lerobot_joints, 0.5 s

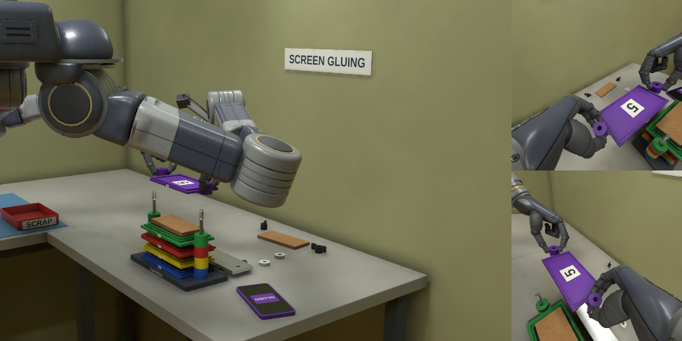R joints 40 71 -83 105 70 -58 42, 455 3 184, -20 35 -91, 87 50 0, 19, tips 15 30 124, 23 64 125, 6 65 125, -10 43 56, -22 42 50. L joints 77 69 -84 109 85 -60 21, 455 200 182, -12 -42 -90, -97 26 1, 19, tips 15 -29 124, 24 -64 126, 6 -63 125, -10 -43 56, -22 -42 51. Torso joints 582. Base. Camera -307 -1133 500, 61 77 -20, 79 -62 2
{"right_j1.pos": 39.9, "right_j2.pos": 71.5, "right_j3.pos": -83.2, "right_j4.pos": 105.3, "right_j5.pos": 69.9, "right_j6.pos": -58.2, "right_j7.pos": 41.7, "right_grip.pos": 20, "right_thumb_x.pos": 14.6, "right_thumb_y.pos": 30.1, "right_thumb_z.pos": 124.4, "right_index_x.pos": 23.2, "right_index_y.pos": 63.7, "right_index_z.pos": 124.7, "right_middle_x.pos": 6.3, "right_middle_y.pos": 65.1, "right_middle_z.pos": 125.5, "right_ring_x.pos": -10.0, "right_ring_y.pos": 43.3, "right_ring_z.pos": 55.6, "right_little_x.pos": -21.9, "right_little_y.pos": 42.1, "right_little_z.pos": 50.4, "left_j1.pos": 76.9, "left_j2.pos": 69.0, "left_j3.pos": -83.8, "left_j4.pos": 108.9, "left_j5.pos": 84.8, "left_j6.pos": -60.1, "left_j7.pos": 20.5, "left_grip.pos": 20, "left_thumb_x.pos": 15.0, "left_thumb_y.pos": -29.4, "left_thumb_z.pos": 124.1, "left_index_x.pos": 24.2, "left_index_y.pos": -64.2, "left_index_z.pos": 125.5, "left_middle_x.pos": 5.7, "left_middle_y.pos": -63.3, "left_middle_z.pos": 124.8, "left_ring_x.pos": -9.9, "left_ring_y.pos": -43.4, "left_ring_z.pos": 55.7, "left_little_x.pos": -21.8, "left_little_y.pos": -42.0, "left_little_z.pos": 50.8, "t1.pos": 582.5, "forward.pos": 0.0, "left.pos": 0.0, "turn_left.pos": 0.0}

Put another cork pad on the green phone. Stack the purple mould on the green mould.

{"right_j1.pos": 62.9, "right_j2.pos": 72.9, "right_j3.pos": -79.4, "right_j4.pos": 121.9, "right_j5.pos": 82.1, "right_j6.pos": -65.3, "right_j7.pos": 34.2, "right_grip.pos": 5, "right_thumb_x.pos": 16.9, "right_thumb_y.pos": 47.4, "right_thumb_z.pos": 119.2, "right_index_x.pos": 22.3, "right_index_y.pos": 57.6, "right_index_z.pos": 122.8, "right_middle_x.pos": 5.7, "right_middle_y.pos": 55.7, "right_middle_z.pos": 121.4, "right_ring_x.pos": -10.1, "right_ring_y.pos": 43.5, "right_ring_z.pos": 55.4, "right_little_x.pos": -21.5, "right_little_y.pos": 42.1, "right_little_z.pos": 50.3, "left_j1.pos": 71.1, "left_j2.pos": 72.6, "left_j3.pos": -83.1, "left_j4.pos": 127.7, "left_j5.pos": 73.9, "left_j6.pos": -61.9, "left_j7.pos": 48.5, "left_grip.pos": 5, "left_thumb_x.pos": 17.2, "left_thumb_y.pos": -46.4, "left_thumb_z.pos": 119.1, "left_index_x.pos": 22.7, "left_index_y.pos": -54.0, "left_index_z.pos": 122.6, "left_middle_x.pos": 6.3, "left_middle_y.pos": -56.8, "left_middle_z.pos": 121.8, "left_ring_x.pos": -10.0, "left_ring_y.pos": -43.6, "left_ring_z.pos": 55.5, "left_little_x.pos": -21.4, "left_little_y.pos": -42.0, "left_little_z.pos": 50.8, "t1.pos": 582.4, "forward.pos": -0.1, "left.pos": 0.1, "turn_left.pos": 0.0}
